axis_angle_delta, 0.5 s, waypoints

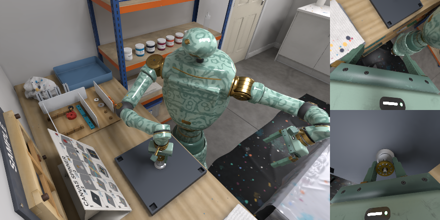R 464 -33 73, 1 1 -100, 27 -96 0, 42. L 359 411 274, 15 -54 -83, -96 -27 1, 110. Base. Camera 977 171 934, -68 -26 -68, -39 92 4

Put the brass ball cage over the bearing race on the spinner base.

right position: -0.1 -0.1 -1.7; rotation: -0.16 0.96 -0.22 0.8; gripper: 3.0
left position: 0.1 0.0 0.0; rotation: 0.53 -0.09 0.84 0.2
base: 0.0 0.0 0.0
